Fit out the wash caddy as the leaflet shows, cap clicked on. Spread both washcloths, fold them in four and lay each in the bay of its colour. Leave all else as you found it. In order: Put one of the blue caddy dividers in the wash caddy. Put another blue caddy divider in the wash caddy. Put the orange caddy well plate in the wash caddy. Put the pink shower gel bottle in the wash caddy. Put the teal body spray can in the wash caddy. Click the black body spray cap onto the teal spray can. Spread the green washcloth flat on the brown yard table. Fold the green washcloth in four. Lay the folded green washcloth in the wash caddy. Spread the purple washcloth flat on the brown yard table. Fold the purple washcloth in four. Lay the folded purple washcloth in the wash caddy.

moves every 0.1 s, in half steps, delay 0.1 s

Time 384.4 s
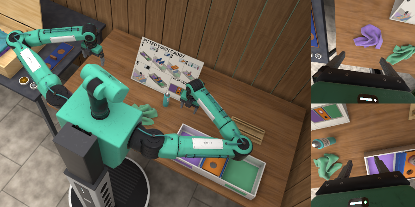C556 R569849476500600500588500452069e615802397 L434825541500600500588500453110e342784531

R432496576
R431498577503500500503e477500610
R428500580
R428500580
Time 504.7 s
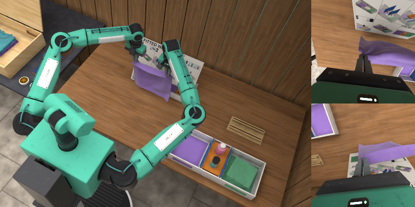C556 R539817511501600499412501547004e561782423 L494817536500600500588500453004e406756504

R494514492 L494514492e504504501
R491534481 L488532483e496506504
R486560468 L479558472e483514512
R483578457 L472578460e475520518
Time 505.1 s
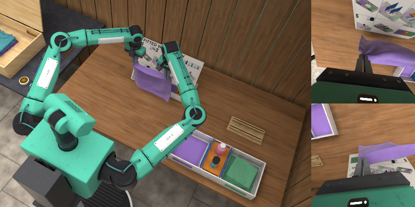C556 R538821509501600499412501547004e562783422 L493820535500600500588501453004e405756504

R473588444 L466588446e470520518
R468584435 L461584436e474518517
R463578428 L458578431e474516514
R463570428499498501500 L459570429e479512511
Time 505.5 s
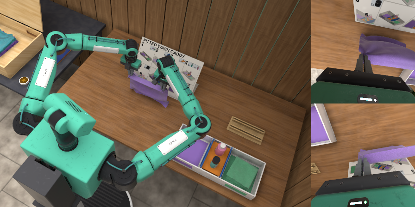C556 R534838499501600499412502547004e569792414 L487838525500600501588501453004e398759507

R462568429 L459568429499498501500e485512508
R462568429 L459568429e490512507
R463570428 L459568429e493514507
R463568428 L459568429e497514506
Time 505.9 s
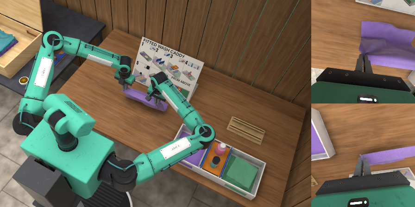C556 R526853484501600499411501546004e574800406 L479853510500600501588501453004e393760509

R463568428 L458568431e503516506
R462570429 L458568428e499534513
R463570428 L458568428e496550519
R463570428 L461570431e506546514
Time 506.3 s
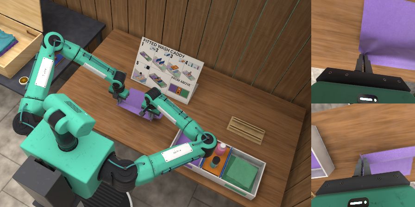C556 R518868469501600499411501546004e577807399 L471868495500600501588501453004e393764510

R464566431 L461568433e506552514
R467564436 L465562438e505562515
R473556447 L470554447
R480546460 L475544460500500500500
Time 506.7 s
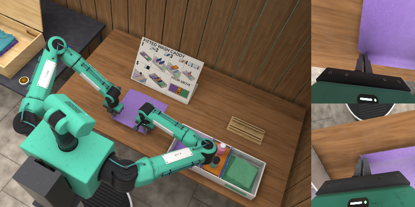C556 R510883455501600499411501546004e578815394 L463882481500600500588501453004e394775513

R486532471 L482534472e506534505
R492520482500500500510 L488520483500500500510e497532506
R498510490499500499503 L491508495500500500503e493520504
R503504494499500499503 L493502502501500501508
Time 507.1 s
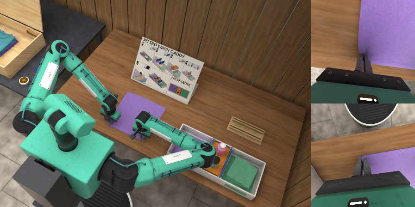C556 R507890448500600499411501546014e577819392 L460890475500600500588500453014e394782515

R506504497 L494502503
R510504495500500500512 L493502504500500500512
R511504494 L489502506
R510504495499500499505 L489502506500500500505
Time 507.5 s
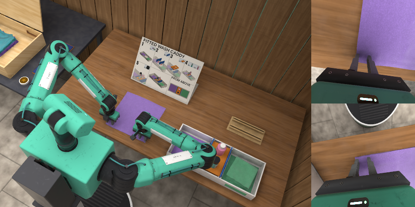C556 R508890448500600499411501546028e578819391 L459890475500600500588500453028e393782515

R508504497 L492502506
R507504498
L497502503
hold
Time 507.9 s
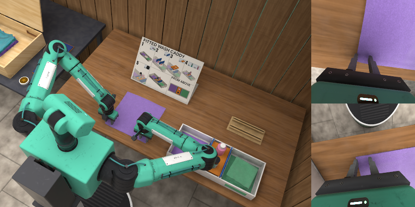C556 R509890447500600499411501546033e579819389 L457890476500600500588500453032e391782515

hold
R501492499 L497490503
R501480499 L497478503
R500472497499504499497 L499472501501504501500
R498472496499508499500 L500470500501508501500
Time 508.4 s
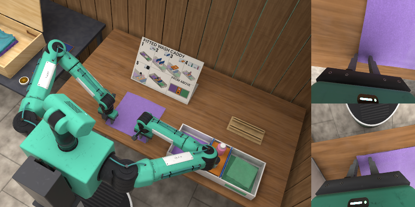C556 R509888447500600499411501546033e579818389 L457888476500600500588500453033e390781515

R497476497500518500504e503484503 L500476500501518501500
R496482499501530501506e501494499 L499482499501528501503
R496486499501542501500e501500496 L497486497501542501500
R496488499501554501503 L498488496501554501503
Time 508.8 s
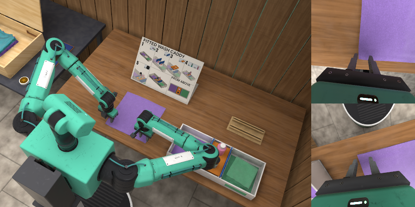C556 R509884446500600499418501557036e579816389 L457883476499600501582501442036e390777514

R496490499504568501500 L498492496503566503500e513486495
R494492500506576503503 L498494496503574503503e517484494
R494494500506576503500 L500494497503574503500
R493496499504572501500 L500496497504570501500
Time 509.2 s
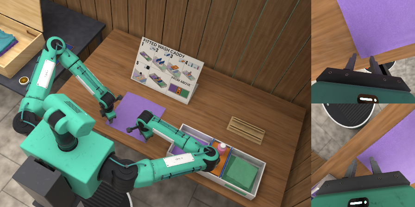C556 R508882446498600502453497588042e580817386 L457881476498600504548504412042e392774513

R496498499503564500500 L498498496504562501500
R497498500503560500504 L498498496503556500504e511490494
R497498500503556500500 L500496497503554500500
R496496499504554498500 L500496497504552498500
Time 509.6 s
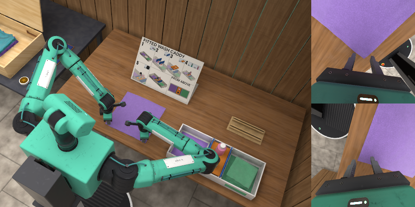C556 R508881446499600505499495600046e579820385 L457881475500600507503507400046e394772512

R496496499504554498500 L500498497504552498500
R496496499504550498500 L498498496501550499500
R497498500501540499500 L500498494501538499500e490510505
R499498499501526499503 L500498497501526499503e483524509
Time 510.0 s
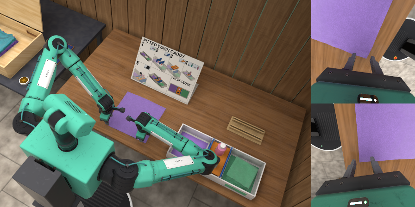C556 R507881446502600508537492592046e579823385 L458881475504600509465510407046e394770512

R499498499501512499500
R499498499
R499500499500500500500
hold
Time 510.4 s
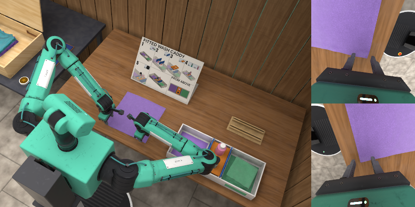C556 R507881446504600508548491587049e578824386 L458880475505599509455511411049e392773513

hold
hold
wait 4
R498510496500500500492 L496512496500502500492
R497522492500498500485e500504497 L493524493500504500485
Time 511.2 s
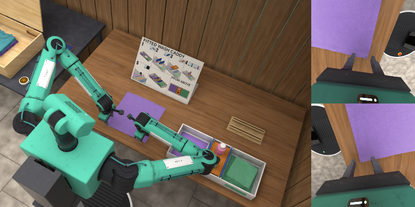C556 R507881446504600508548491587049e578824386 L458881474505599509455511411047e392773513

R495534490 L494534492
R496536493 L496536493
R497528494500498500500 L496528496
R497516497 L497516497
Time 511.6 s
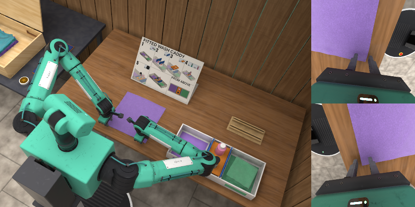C556 R507888445504600508547491588034e578826385 L457888473505599509454510412034e394778514

R499506499
hold
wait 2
L497500500
R499502499 L497502500
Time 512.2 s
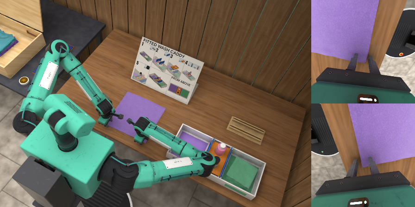C556 R507890445504600508546491588034e578827384 L457889473505599509454511412034e395780514

R499504499 L499504499
R499504499 L499504499
R499504499 L499504499
L499504499
R500504500500500500489 L500504500500500500489
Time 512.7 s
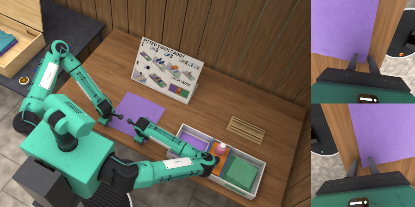C556 R507890445504600508546491588034e578827384 L457890473505599509454511412034e395781514

hold
hold
R499504499
R499504499500500500490 L497504500500500500490
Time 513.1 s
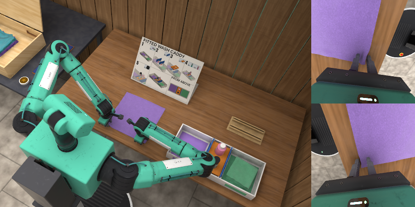C556 R507890445504600508546491588023e578827384 L457890473505599509454511412022e395781514

hold
L499504499500500500497
R499504499
R499504499499500499493 L497502497500500500495
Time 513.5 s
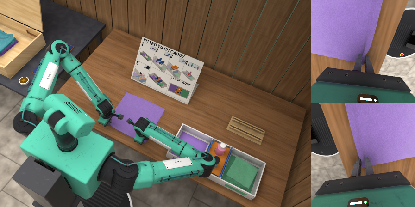C556 R507890445504600509546490588014e578827384 L457890473505599510454511412010e395781514

R499504499499500499493 L497504497500500500495
hold
hold
hold
L497502497499500501490
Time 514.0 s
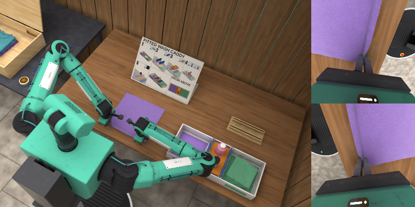C556 R507890445504600509546490588006e578827385 L457890473506599510454512412006e395781514

hold
L497504500
hold
R497502497
L497504500500500500500
R499504499
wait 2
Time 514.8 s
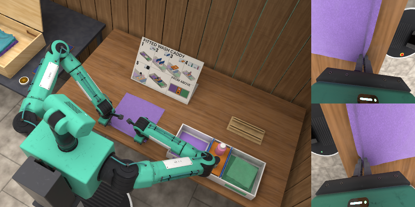C556 R507890445504600509546490588006e578827385 L457890473505599510453511412005e395781514

hold
hold
hold
hold
hold
hold
hold
R499506499
R499504499
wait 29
R503490506499502501500 L503490506499500501500e483510506
R509474517497502503500 L508474515496500502500e468512508
R517448535496500502495 L517450529494500503500e466490504
R522430547493500502500 L523432540493500504500e470466500
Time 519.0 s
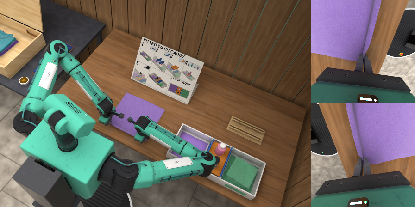C556 R508888447503600508547492588005e578826385 L458888475505600509453510412005e392782515

R528424561490502505500 L532426554490500505500e477462495
R535432571489502506500 L536432567488500508500
R541448579486500506500 L542446578485502508500
R543464583485500508500 L544464582485500508500
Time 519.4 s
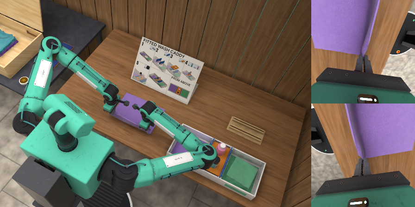C556 R514873459500600501548499588004e578818392 L464873486501600502453502412004e387775514

R543484586482500511500 L544486585482500511500
R544502585479500511500 L544504585479500511500e544542503
R543520581476500511500 L544522582478500512500e555552499
R538530574479500511500 L541530576479500511500e564560496
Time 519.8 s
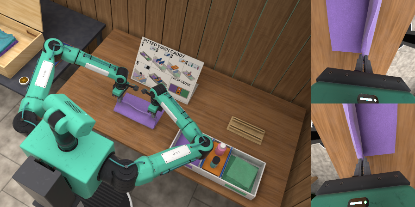C556 R524870477493599487547515587003e573816403 L473869504493599487453486413004e390780515

R527530556483500509500 L530528556483500509500e555556494
R518520536489500506500 L520518537489500506500e542540493
R508508515494500500500 L509508517e527522495
hold
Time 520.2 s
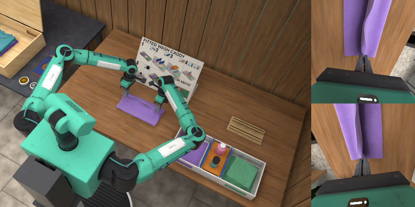C556 R530875489485596474546530584003e566818415 L480875517486596474455471416004e401790514

L497498497500500500500
R499500499
L497500500
hold
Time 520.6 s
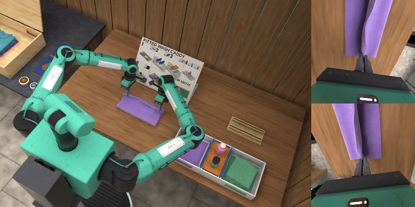C556 R531875490486596474546530584003e565818416 L481875517486596474455470416004e402791514

hold
hold
R503508506499500501500 L502508504499500501500
R508522512494500503500 L506522514494500503500
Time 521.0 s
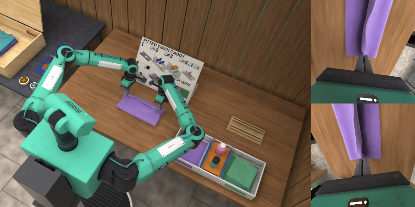C556 R531876490486596474546530584003e565818416 L481875517486596474455470416004e402791514

R512542525490500505500 L514544524490500505500
R515554533489500506500 L517554529489500506500
R514548529490500505500 L512548525490500505500
R511530518494500503517 L509530517494500503516
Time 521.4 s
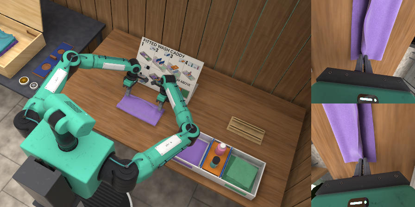C556 R533884495483593468545536582003e559822422 L483883522483593468456464418004e409800512

R503512506497500500500 L503514506
hold
hold
R500498500 L500498500
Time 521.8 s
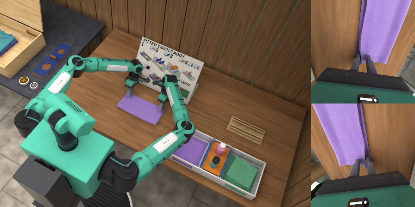C556 R535888498481592465544540581020e555823425 L484888524482592465456461419020e413805510

R503484506 L503484506e518494495
R506466514500502500500 L503466511
R508448518500508500500e491470519 L496440516501494499500
R506442517503516500503 L481426512504484498500
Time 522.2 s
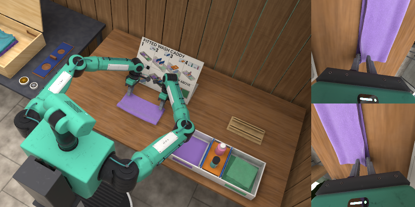C556 R536885499481592465545540580020e555822426 L485885526481592466456461419020e414802510

R500456503506530497500 L450430498507468498500
R492480488504542496505 L424442479510456495503e382442533
R489496479504548496500 L411450469511452497500e369438523
R491498481504550496503 L408452467511450497500e372440512
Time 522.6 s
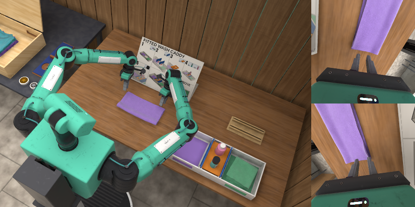C556 R536877500476593472560537571026e559818424 L477871526490594467473466410023e397791515

R491498481504550496500 L410454468511450500500
R491500481504548496503 L411454469510450501503
R491498481504548496500 L408452469511450502500
R494498480503548494500 L408454469511450502500
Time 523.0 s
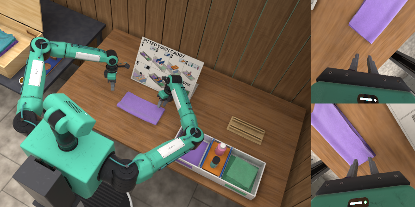C556 R534877497472595484583532545032e566821414 L458861520502597475507475403026e370778515

R492498479503550494500e523500464 L408452469512450505500e397456470
R494498480503550494505 L408452469510450507500e402458464
R495498479501550493500 L407452471510450507500e407468459
R495500479500550494503 L407452471510450507504e401486457
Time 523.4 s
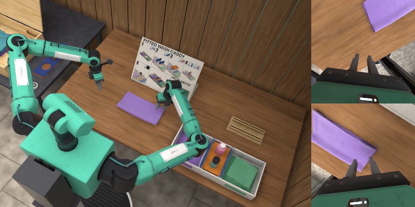C556 R533876493473596496595528514037e571821405 L439852514507599485541484410026e347769509

R495498479500548494500 L407452471509452508500e405498455
R495498479500548494503 L406454469509452511500e411510455
R494498478498548493500 L406454469508452512500
R495498479497546494500 L411456472506454511500
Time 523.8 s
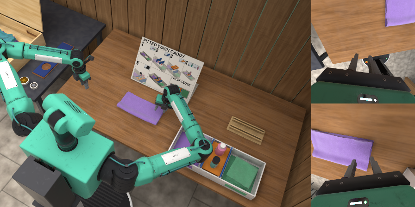C556 R532877489477597505595523480043e574821398 L420842508506600495571492430030e326768499

R497498483498536496500 L430464478505462510500
R500500489500524497500 L451476485503474508503
R500500494500512500500 L477488492e487512493
L493494496500496503500
